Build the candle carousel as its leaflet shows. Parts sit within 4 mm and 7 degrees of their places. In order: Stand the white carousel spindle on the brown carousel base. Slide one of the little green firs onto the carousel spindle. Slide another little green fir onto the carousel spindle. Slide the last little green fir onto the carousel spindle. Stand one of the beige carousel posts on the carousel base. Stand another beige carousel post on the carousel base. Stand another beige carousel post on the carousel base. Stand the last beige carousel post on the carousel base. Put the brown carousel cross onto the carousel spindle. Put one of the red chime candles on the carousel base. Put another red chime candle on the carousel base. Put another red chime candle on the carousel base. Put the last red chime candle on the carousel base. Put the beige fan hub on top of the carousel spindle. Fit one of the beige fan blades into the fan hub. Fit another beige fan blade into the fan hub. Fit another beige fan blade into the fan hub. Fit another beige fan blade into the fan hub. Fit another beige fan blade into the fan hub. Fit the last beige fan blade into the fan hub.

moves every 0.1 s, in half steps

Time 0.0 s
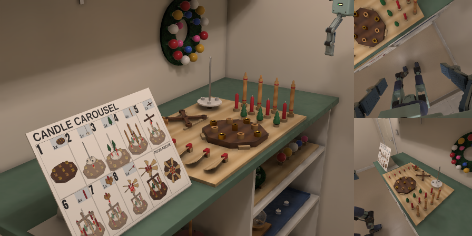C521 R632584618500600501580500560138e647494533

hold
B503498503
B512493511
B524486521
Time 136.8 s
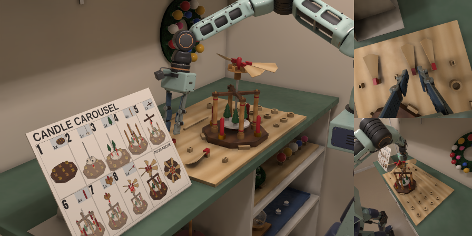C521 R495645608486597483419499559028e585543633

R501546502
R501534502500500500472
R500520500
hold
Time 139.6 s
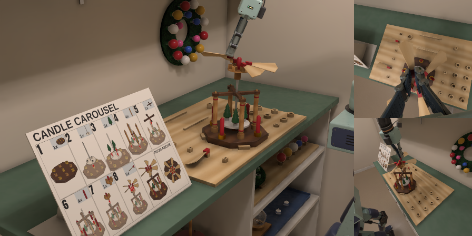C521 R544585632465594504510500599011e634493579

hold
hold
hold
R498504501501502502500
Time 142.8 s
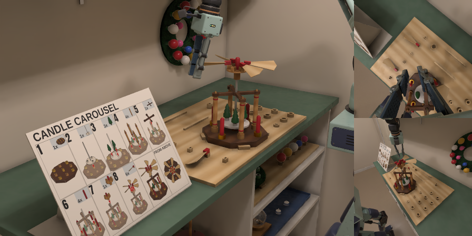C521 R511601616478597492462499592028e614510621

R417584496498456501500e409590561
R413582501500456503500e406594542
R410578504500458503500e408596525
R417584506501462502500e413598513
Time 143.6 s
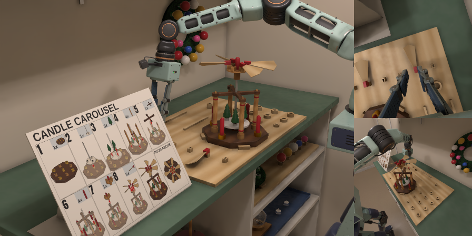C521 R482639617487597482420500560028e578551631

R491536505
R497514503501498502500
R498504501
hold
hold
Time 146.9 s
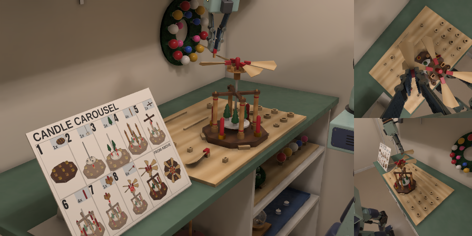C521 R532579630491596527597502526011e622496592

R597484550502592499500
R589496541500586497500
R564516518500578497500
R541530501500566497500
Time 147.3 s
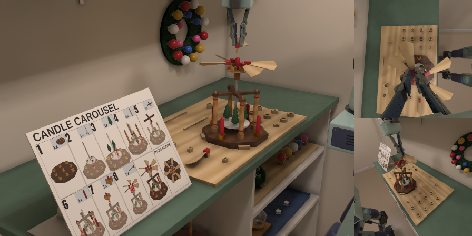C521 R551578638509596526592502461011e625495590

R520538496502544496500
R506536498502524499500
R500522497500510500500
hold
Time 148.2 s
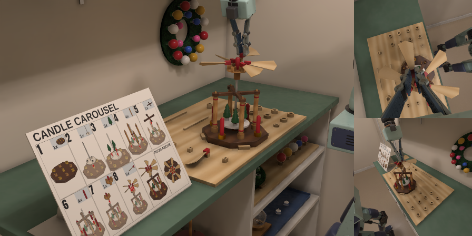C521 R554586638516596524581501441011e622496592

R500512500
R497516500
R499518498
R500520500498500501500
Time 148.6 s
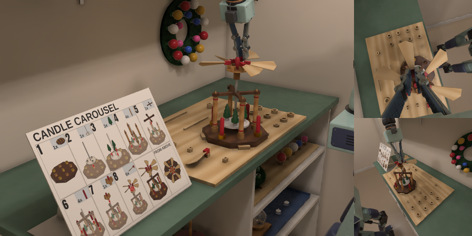C521 R553589638518595524581500441011e621497594

R503514503494500505500
R505506506491500508500
R507502508489500509500
R505502506488500508500
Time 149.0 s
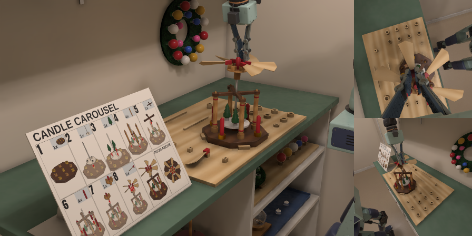C521 R554591639513597518581501441011e623497594

R501502504491500505500
hold
hold
hold
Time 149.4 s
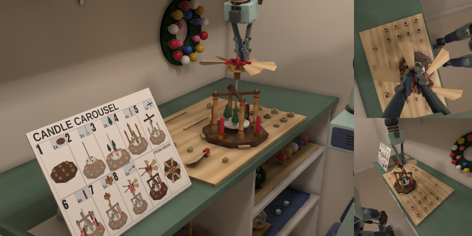C521 R554591639510598515581500441011e623496594

R500500500500500500510
R500500500500500500503
R500490500500500500515
R502470499
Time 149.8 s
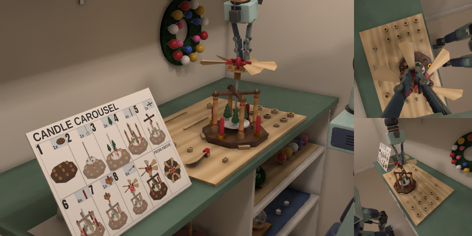C521 R554590639511598515581500441015e624496594

R498458494500490500500
R491458484500472500500
R479474467503454500500
R467492447503438500500
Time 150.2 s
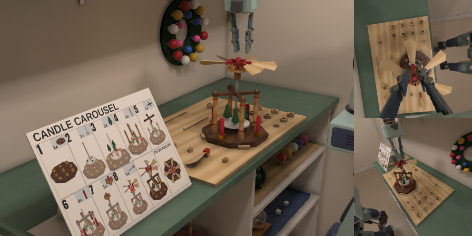C521 R552582635507598517591501458028e626495590

R457510436502426499500
R455524436502416499500
R456532440501412502500
R458540443500410503500
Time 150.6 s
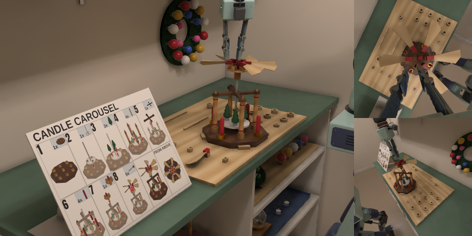C521 R542587621496598520598500519028e627494586

R462546451501410502500e499500508
R462554456501410502500
R464556459498410501500
R466560458498410501500
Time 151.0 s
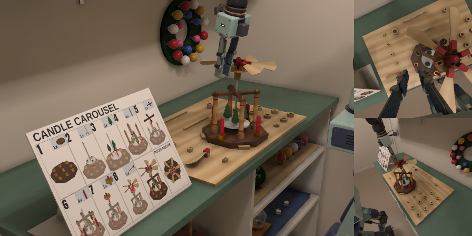C521 R534598611484598514563500577028e625495590

R469560461500412503500
R469562461500410503500
R466562461500412503500
R464566459500410503500e453542583
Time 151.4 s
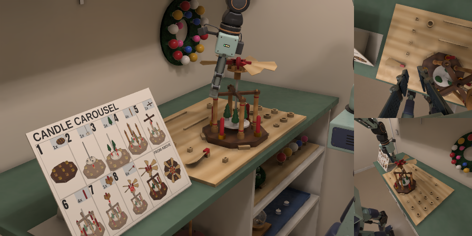C521 R527612602478598501500500600028e618500601

R467572457500410503500e446554590
R473582454500410503500
R480586456500418503500
R491590460500428500500
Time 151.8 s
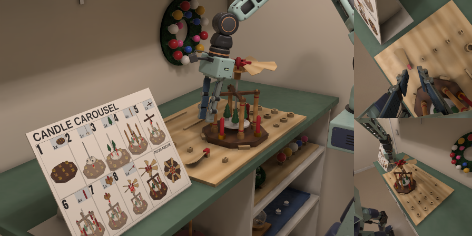C521 R521630593482597487439499579028e605513619

R501576470500446500500
R505550482500468503500
R505524493500488503500
hold
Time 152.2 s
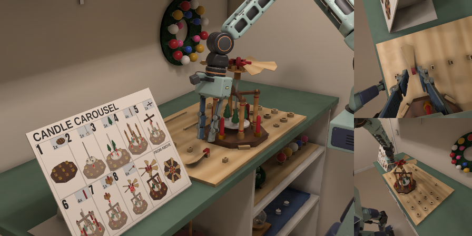C521 R521642588485597482419499559028e597522625

R500502500500500500500
hold
hold
R502518499
R502538499
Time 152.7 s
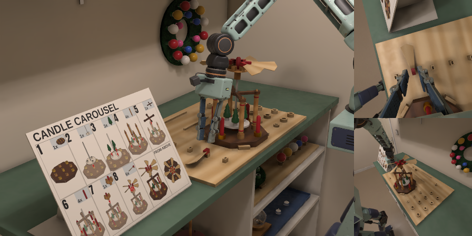C521 R521644588485597482419499559028e597522625

R500542500
R501536502500500500472
R500520500
hold
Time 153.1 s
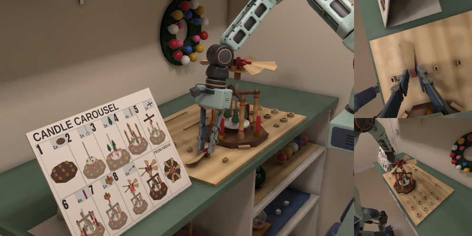C521 R521651588486597482419499559020e593526625

hold
hold
hold
R500496500
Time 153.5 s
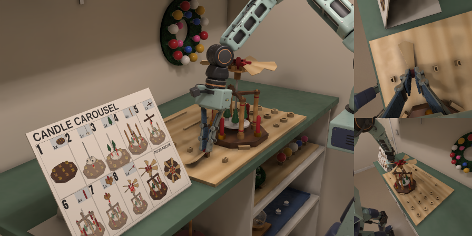C521 R521651588485597482419499559011e593526625

R500480500
R499458498
R501436502
R504420510e548472506
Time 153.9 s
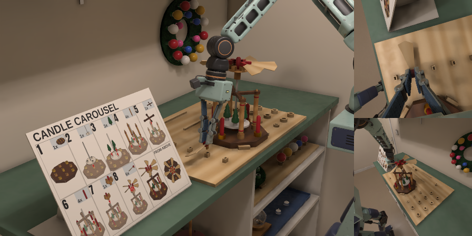C521 R521645588485597482419499559011e597521624

R514406528498500501500e567468513
R524396548496500501500e584464514
R533394559494500502500
R537400561494498502500
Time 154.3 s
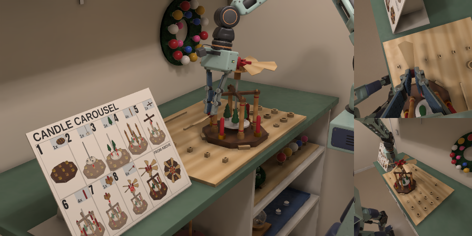C521 R525623596484597481419498559011e614514626

R540400564494498502500
R541402565494500502500
R542402567494500502500
R542404567494500502500e569494503
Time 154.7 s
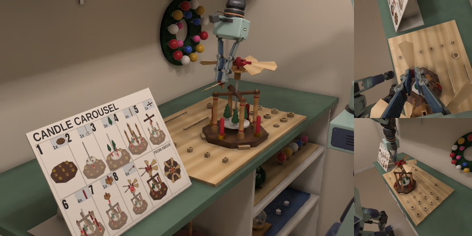C521 R535598611481595477419498559011e633508626

R542412567494500502500
R544422568494500502500
R536450553
R526480539497500500500
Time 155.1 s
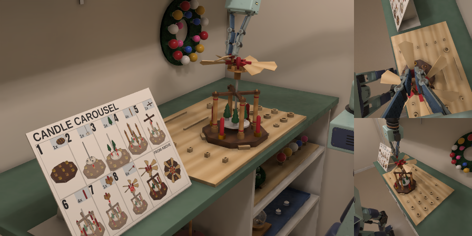C521 R544582624479594474419498559011e645508626

R511508522
R502524509
R500518500
R500506500500500500500
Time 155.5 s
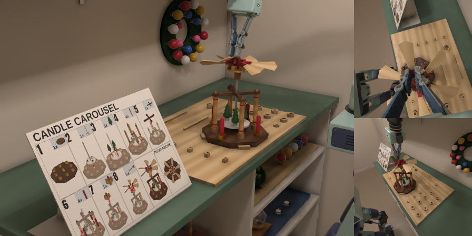C521 R546585627479594473419499559011e646509628

R501500502
hold
R500502500
R500504500
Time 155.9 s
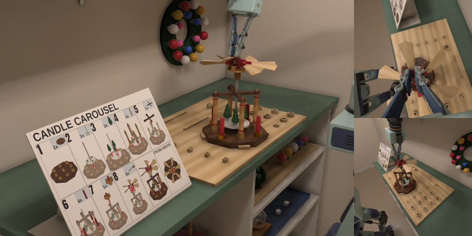C521 R546585627479594473419499559011e646510628

R500510500500502503500
R499514498
R499516498
R499518498
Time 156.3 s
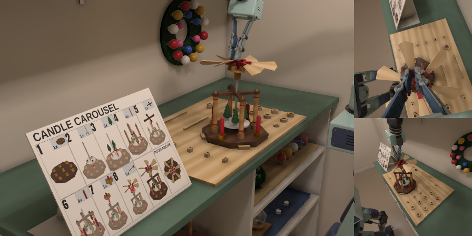C521 R546588627478594473420498560011e647510629

R499518498502500499500
R497512497505500496500
R495506494510500494500
R495502494513500491500
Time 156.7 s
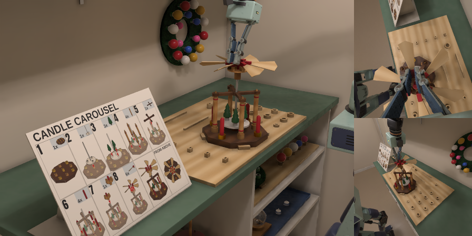C521 R545591626480595476420498560011e644509627

R496502493512500492500
R497500497506500495500
hold
R500500500
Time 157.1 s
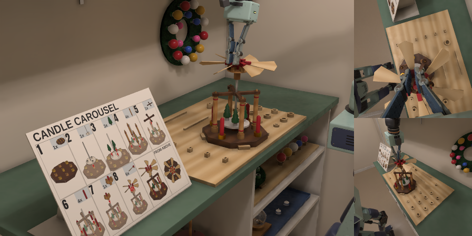C521 R545591626484597482420498559011e641507624

hold
hold
hold
hold
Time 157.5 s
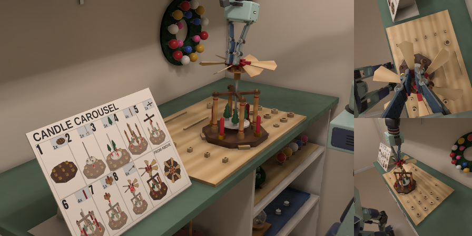C521 R545591625484597482420498559011e641507624

R500500500500500500510
R500500500500500500503
R500490500
R500474500
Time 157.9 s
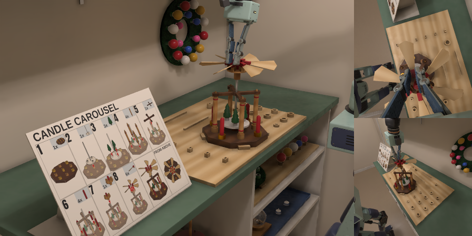C521 R545590626484597482420498559014e641507624

R501462502503500497512
R505458506508500493500
R508472512515500490500
R516492521521500484500
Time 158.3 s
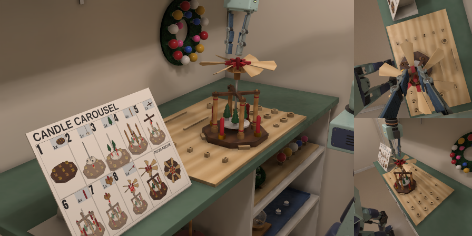C521 R545583626487598486420498560026e640504619

R517506525521500482500
R515514524517498486500
R513514518511498491500
R507508508
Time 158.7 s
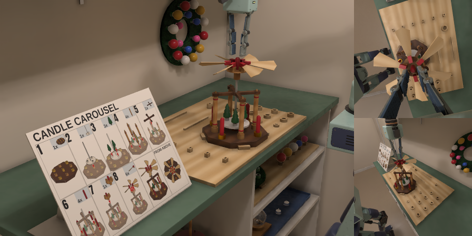C521 R549585632499600500419499559026e635503616

hold
hold
R500500500
R500506500
R497520497
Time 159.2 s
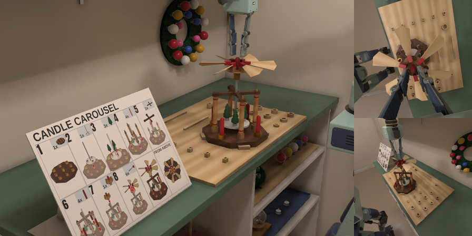C521 R549585632499600500419499559026e635503616

R497522497500500500493
R499512498
hold
hold
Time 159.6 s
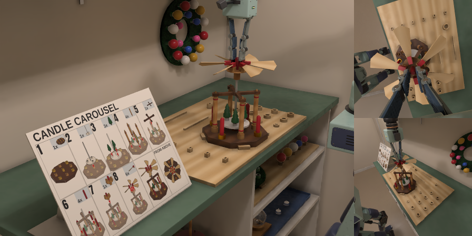C521 R549588631499600500419499559019e635503617

R500500500501500502495
hold
R500500500500500500497
hold
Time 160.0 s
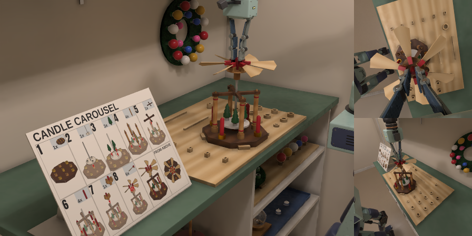C521 R549588631499600501419499559015e635503617

R500498500
R501498502
R501496502
R501496502
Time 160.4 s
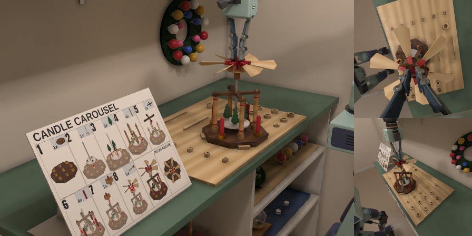C521 R549588632499600501419499559015e635503617

hold
R500500500
R500502500
hold
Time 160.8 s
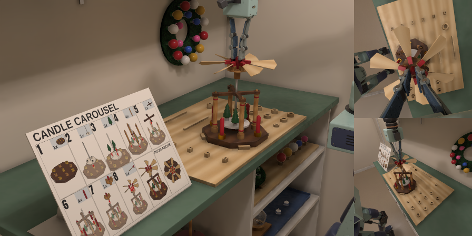C521 R549588632499600501419499559015e635503617

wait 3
R500500500
hold
hold
R500502500
hold
hold
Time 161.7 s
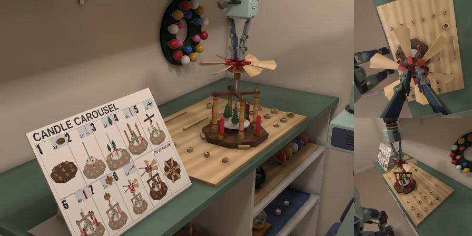C521 R549588632499600501419499559015e635503617

hold
R500498500500500500506
hold
hold
hold
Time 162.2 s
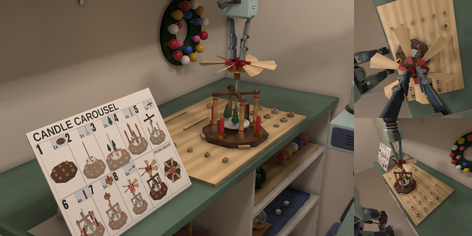C521 R549588632499600500419499559021e635503617

R500492500500500500540
R500478500500500500540
R496454498500500500540e502496496
R492426494500500500540e498496491
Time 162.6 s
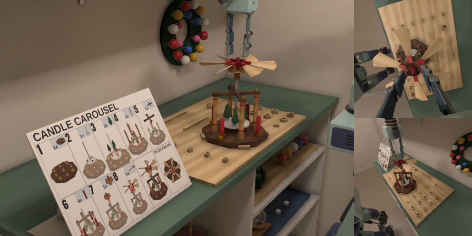C521 R549583631499600501419499559052e635502616

R480414486500500500538
R462410475
R452426470
R456454474
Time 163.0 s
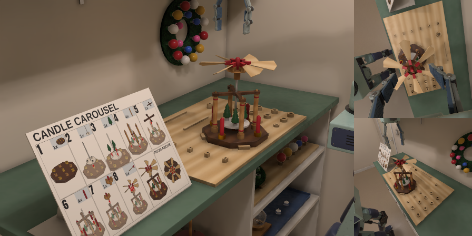C521 R542564627499600500419499559090e629502614

R471474482
R486490491
R499498498500502500500
hold
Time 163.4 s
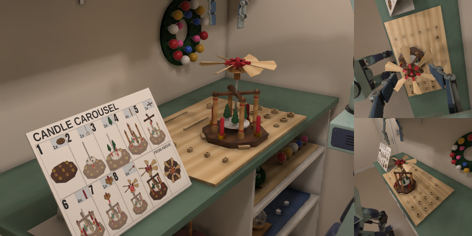C521 R538561624499600501419499559090e625503614

hold
R512512516497498503500
R527528540493498504500
R547544565488498508500e556506531
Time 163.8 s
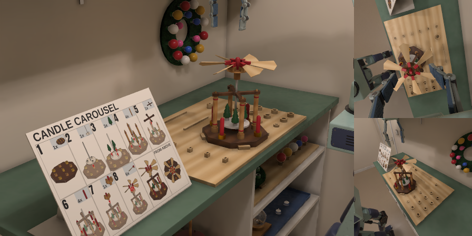C521 R541564628497600498419499559090e629503615

R556554579484496512500e569514543
R564558585481496514500e576526553
R566560588476494515500e575540565
R565560589475494517500e570552571
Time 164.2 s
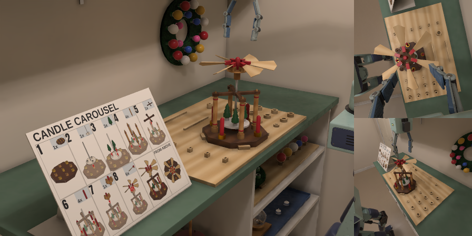C521 R554576647488598483417499556090e645509627

R564562585475494517500e565564571
R565566581476494515500e559572568
R567572577476494513500e555578563
R564574564481496511500
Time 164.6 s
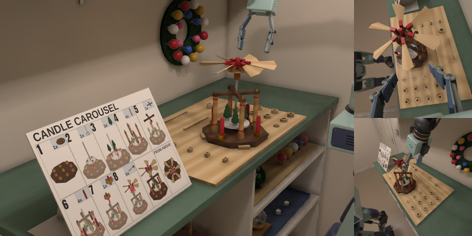C521 R569591665477591464415499552090e658524642

R560574551484498509500
R543554534490498506500
R527532522
R512514508
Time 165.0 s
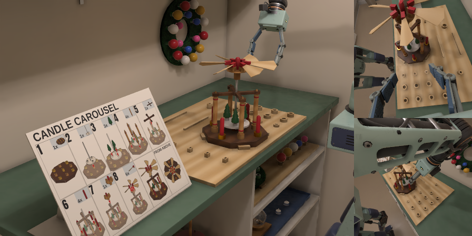C521 R579604673473586456414499551090e665535649

hold
R500500500500500500500
hold
R500500500
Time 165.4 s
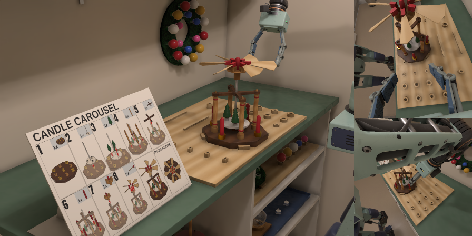C521 R580604674473586456414499551090e666535649

hold
hold
hold
hold
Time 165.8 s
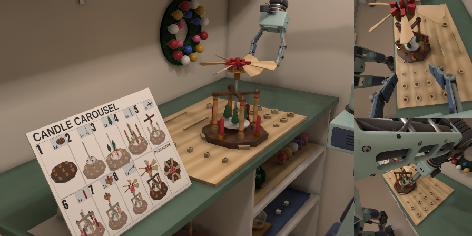C521 R580604674473586456414499551090e666535649

hold
hold
hold
